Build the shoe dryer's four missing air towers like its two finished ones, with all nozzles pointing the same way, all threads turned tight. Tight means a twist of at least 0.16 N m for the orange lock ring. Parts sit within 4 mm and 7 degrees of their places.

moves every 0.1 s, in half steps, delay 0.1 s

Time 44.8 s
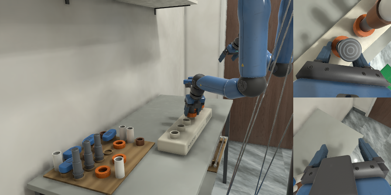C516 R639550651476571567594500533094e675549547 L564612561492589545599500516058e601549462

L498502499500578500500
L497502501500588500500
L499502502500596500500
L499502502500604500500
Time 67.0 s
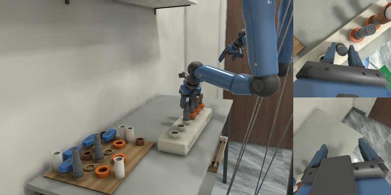C516 R639550651476571567594500533094e675549547 L554594543487589543596499530037e610547454

L496434498
L493418496500498500500
L482422491500494500500
L469438487500492500500
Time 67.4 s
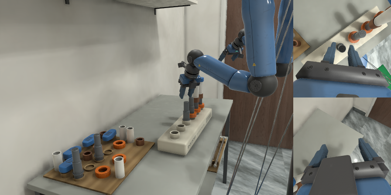C516 R639550651476571567594500533094e675549547 L552579542486589543595499531037e609548456

L453464479498490499500
L436488471497486501500
L419506462497484501500
L405514457498482499500
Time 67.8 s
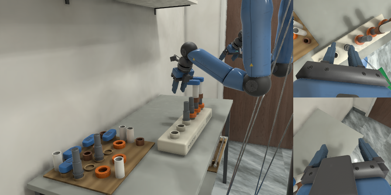C516 R639550651476571567594500533094e675549547 L540572537483590541592500539037e606549462

L400520459500482500500
L397528460501484503528
L399534465503486504500
L400538468504484504500
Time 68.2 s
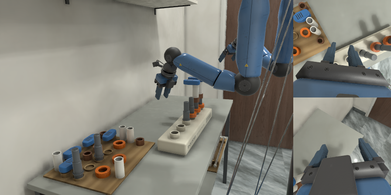C516 R639550651476571567594500533094e675549547 L518578528478589539586499550037e600549469

L402542469506484505500
L402546467506486505500
L404546464503486504500
L405544462501486503500
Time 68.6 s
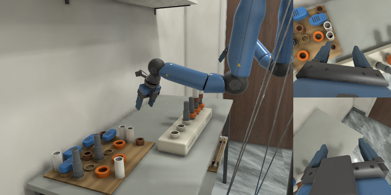C516 R639550651476571567594500533094e675549547 L496587521471587540580499559065e590549473

L407548463499488502500
L410554464497488501500
L419566469496486498500
L432578475496486498500
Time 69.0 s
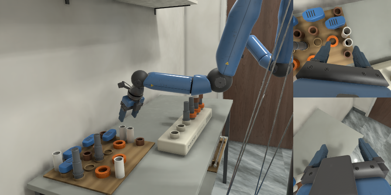C516 R639550651476571567594500533094e675549547 L476598513468587537574499567065e576547475

L454584488496488498500
L474582498496490498500
L488562505496494498500
L499542506
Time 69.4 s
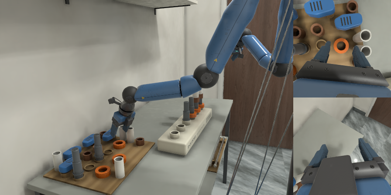C516 R639550651476571567594500533094e675549547 L467616511467589532569499573065e563542477

L503520504498498499500
hold
L501500503
hold
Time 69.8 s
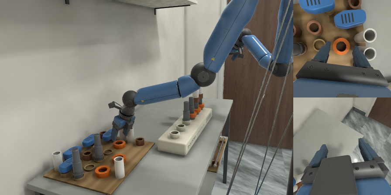C516 R639550651476571567594500533094e675549547 L467620511467589531568500574065e560541478

L500502500
L500508500
L500520500
L500532500
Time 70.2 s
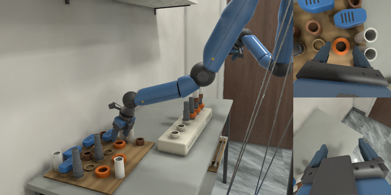C516 R639550651476571567594500533094e675549547 L467621511467589531568500573065e560541478

L500538500
L500534500
L500526500
L500516500
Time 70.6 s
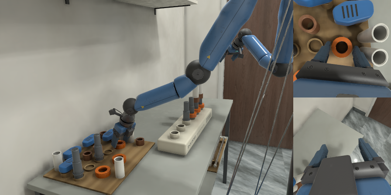C516 R639550651476571567594500533094e675549547 L467629512467589531568499573065e556539479

L500506500
hold
hold
L500500500499500502485
hold
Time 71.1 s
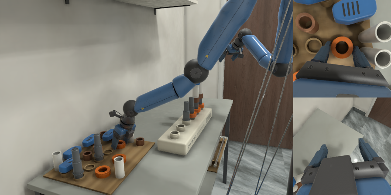C516 R639550651476571567594500533094e675549547 L467631512467589531568500573065e554538479

hold
hold
hold
hold
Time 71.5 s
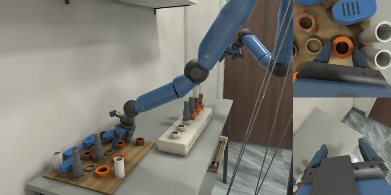C516 R639550651476571567594500533094e675549547 L467631512466589530568501573060e554538479

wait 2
R500494500 L501494498
R500484500e500484500 L501484498e501484498
R500472500e501470498 L500472500e496468500
R501472498e501468498 L499470502502500501500e496466500
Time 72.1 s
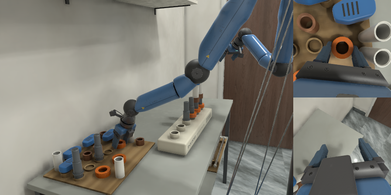C516 R639548651477571567594500533094e675548548 L467629511467589530568500573059e555537479

R501484498e501482498 L502482501e498482499
L501494498
hold
hold
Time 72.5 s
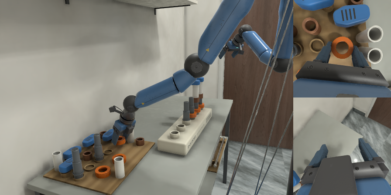C516 R639544651476571567594500533094e675544547 L467625512466589531568500573059e554532479

hold
L502482496
L507462490
L519442480
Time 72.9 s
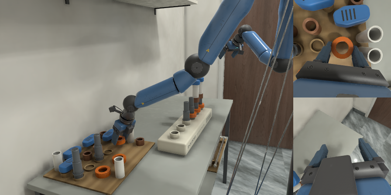C516 R638545651477571567594500533094e675544547 L467624511466589531568500573059e556533479

L535430475
L555426487501504498500
L572430503501508498500
L584438519500510500500
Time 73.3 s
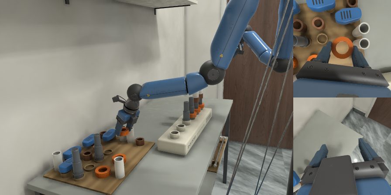C516 R639545651477571567594500533094e675544547 L473612507466589531568500573059e571540475

L589444533500512500500
L590452540500514500500
L592456544501516498500
L596460545501514498500
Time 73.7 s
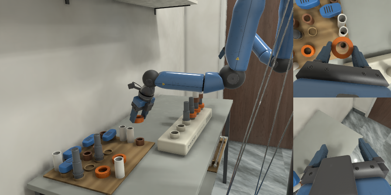C516 R639545651477571567594500533094e675544547 L491598512469589533574500568059e589543472

L596462545501512498500
L594460544501510498500
L590454543500508500500
L590454543500508500500
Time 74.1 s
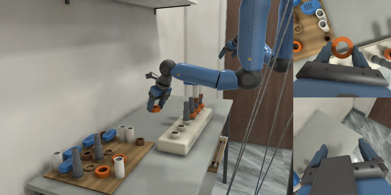C516 R639545651477571567594500533094e675544547 L514588522473589536580500560059e602544468

L592458544501508498500
L595468547501512498500
L597480548501520498500
L590500547503526499500
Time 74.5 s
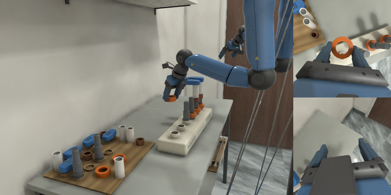C516 R639545651477571567594500533094e675544547 L535579532475589537584500555059e610543460

L580516542503528499500
L558520531501522498500
L536518522501516498500
L516510512500510500500
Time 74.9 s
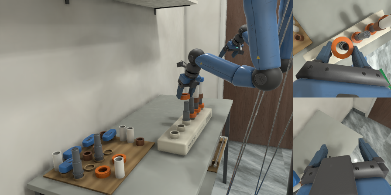C516 R639545651476571567594500533094e675544547 L551580539482589541592500540059e611542454

L505502503500504500500
L500500500
L500500500
L500502500
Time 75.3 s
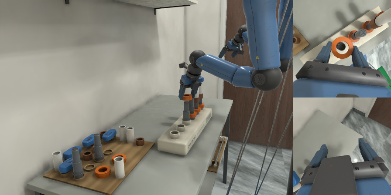C516 R639545651476571567594500533094e675544547 L554582541485589542594499534059e610542453

L500510500502500501500
L501522503
L501530503
L500534500
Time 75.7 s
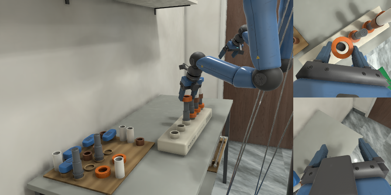C516 R639545651476571567594500533094e675544547 L554583541485589543594500534059e611541453

L501546498
L501556498
L501552498
L500542500
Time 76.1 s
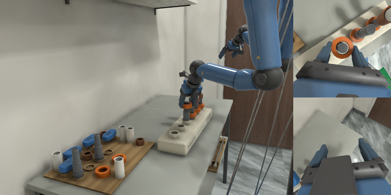C516 R639545651476571567594500533094e675544547 L554593542485589543594499535059e611541452

L500536500
L500534500
L500536500
L500540500
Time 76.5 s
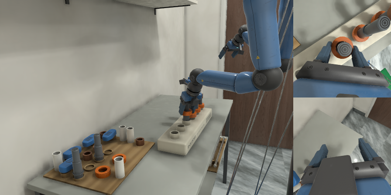C516 R639545651476571567594500533094e675544547 L554603542485589543594500534059e611541453

L500534500
L500522500
L500510500
hold
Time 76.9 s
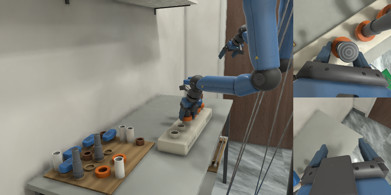C516 R639545651476571567594500533094e675544547 L554611542485589543594500534059e610542454

hold
hold
L502502501500530500500
L500502500500560500500
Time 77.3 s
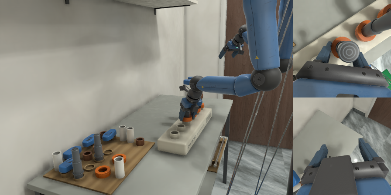C516 R639545651476571567594500533094e675544547 L554611542485589544595500532059e610542454

L500502500500572500500
L500502500500580500500
L500502500500592500500
L502502501500602500500
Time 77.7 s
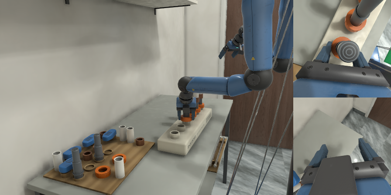C516 R639545651476571567594500533094e675544547 L554611542512589545597500475059e607543462

L502502501500610500500
L502502501500614500500
L500502500500614500500
L500502500500614500500
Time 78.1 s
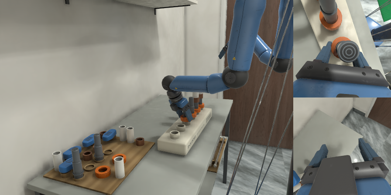C516 R639544651477571567594500533094e675544547 L554611542541589521546500411059e591543476

L500502500500614500500
L500502500501614498500
L502502501501616498500
L501502503500588500511
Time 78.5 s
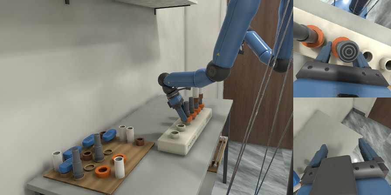C516 R639545651477571567594500533094e675544547 L554611541543588482463500407059e579539491

L499502502500542500500
hold
hold
L500500500
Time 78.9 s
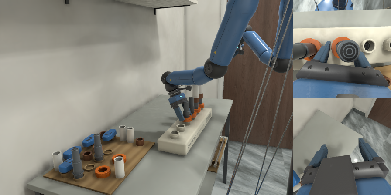C516 R639545651476571567594500533094e675544547 L554611542536588470437500422070e578537497

hold
L500498500502474501500
L497496501501428503500
L496496498501394503500
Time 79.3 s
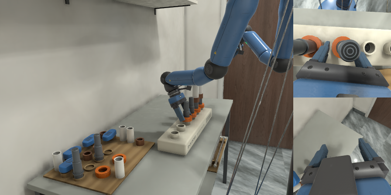C516 R639545651477571567594500533094e675544547 L554611542538589474443500418070e578538496

L500498496502384501500
L502500496500384500500
L501500498498384499500
R502500501 L501500498500384500500
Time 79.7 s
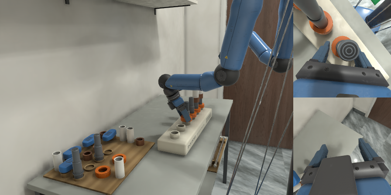C516 R638544651476571567594500533094e675544547 L553611541543589515534500406070e585542482

L503500499500384500500
L503500499500388500500
L503500499500396500500
L503500499500404500500
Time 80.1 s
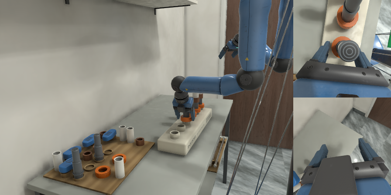C516 R639545651476571567594500533094e675544547 L554611541516589542594500465070e602544466

L503500499500414500500
L500500500500422500500
L500500500500430500484
L502500501502456501500
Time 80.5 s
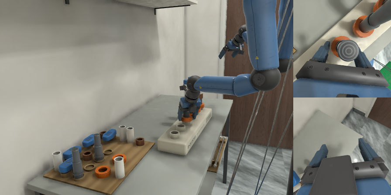C516 R639544651476571567594500533094e675544547 L554610541488589543596500527070e610542455

L502500501502484501500
L500500500
hold
hold
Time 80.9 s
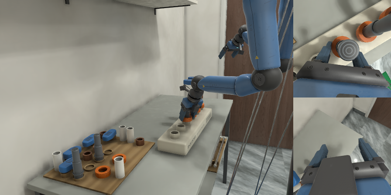C516 R639545651476571567594500533094e675544547 L554610541482589542592500540059e610541453

L502500501499504497500
L500500500499528497500
L500500500501556498500
L500500500501570498500
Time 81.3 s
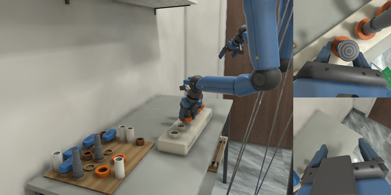C516 R639545651476571567594500533094e675544547 L554610541488589544597500525059e610542454

L500502500500580500500
L500502500500590500500
L499502502500598500500
L499502502500606500500
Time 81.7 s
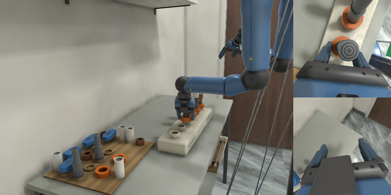C516 R639544651477571567594500533094e675544547 L554611541517589542593500463059e605543463

L499502502500614500500
L499502502500616500500
L499502502500616500500
L501502503500616500500
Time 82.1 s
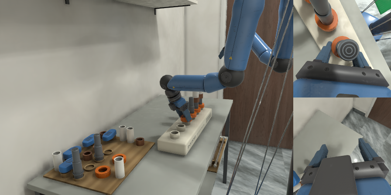C516 R639545651477571567594500533094e675544547 L553611541544589515532500405059e588543478

L501502503499616502500
L501502503501616503500
L501500503502598501511
L501500503500554500500
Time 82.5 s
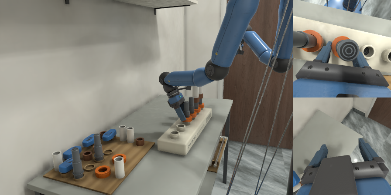C516 R639545651477571567594500533094e675544547 L553611542539589477449500414059e578539493

hold
L499500502
hold
hold
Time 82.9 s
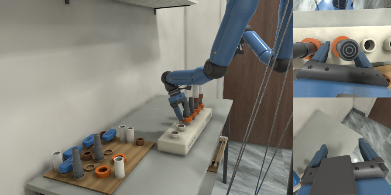C516 R639545651476571567594500533094e675544547 L553611542536589471437500422070e578538497

L500500500502482501500
L501500498500436500500
L499500497500398500500
L500500496500386500500
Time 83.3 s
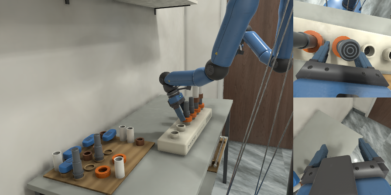C516 R639545651476571567594500533094e675544547 L553611542541589480455500411070e578538494

L500500496500384500500
L502500496500384500500
L504500497498384499500
L503500499498384499500
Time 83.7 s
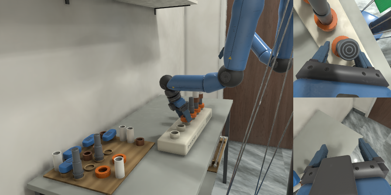C516 R638544651476571567594500533094e675544547 L553611541539589523550500413070e588543479

L503500499499386502500
L503500499500394500500
L503500499500402500500
L502500501500412500500
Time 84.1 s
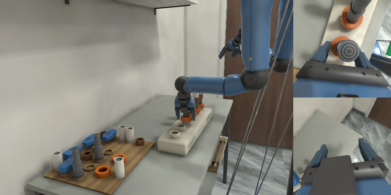C516 R639545651476571567594500533094e675544547 L554611541510589544598499479070e605543464

L502500501500422500500
L500500500500428500484
L500500500502450501500
L500500500502478501500
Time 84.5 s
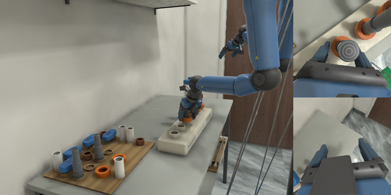C516 R639545651476571567594500533094e675544547 L554611541484589542594500535070e610542454

L500500500
hold
hold
hold
L500500500498522499500
